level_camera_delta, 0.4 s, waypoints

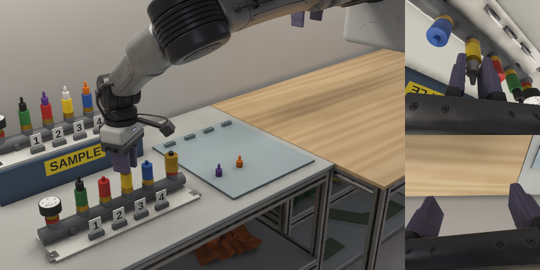R 310 371 1536, 0 100 0, -66 0 -75, 94. L -174 549 975, 0 100 0, -36 0 -93, 20. Base. Camera 1428, 0 44 90, 100 1 0

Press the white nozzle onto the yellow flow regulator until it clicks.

R500500500 L502507498500500500480 B500500500
